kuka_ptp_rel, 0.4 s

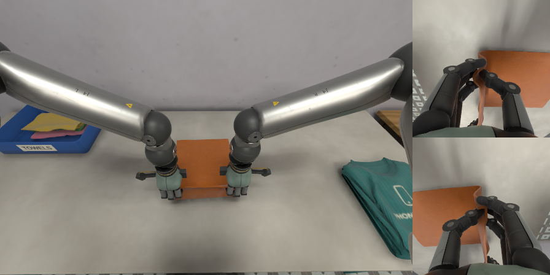R joints 107 24 -120 124 -63 0 5, 404 -101 96, 1 -1 -100, -100 -1 -1, 1, tips 0 -4 142, 23 1 143, 0 14 148, -23 2 144. L joints 110 24 -124 126 -59 0 8, 394 113 95, 1 0 -100, 100 2 1, 0, tips 0 5 142, 23 0 144, 0 -13 148, -23 -1 144. Torso joints 741. Base. Head 0 48. Camera 134 0 666, 67 0 -74, 0 -100 0

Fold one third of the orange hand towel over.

R: PTP_REL {A1 -0.87, A2 -2.28, A3 -1.62, A4 -13.55, A5 0.81, A6 11.46, A7 -10.83}
R: GRIP(0.0)
R: SET_middle({middle_x 0.0, middle_y -1.6, middle_z -0.5})
L: PTP_REL {A1 -1.69, A2 -0.74, A3 -0.63, A4 -12.86, A5 0.21, A6 11.54, A7 -10.28}
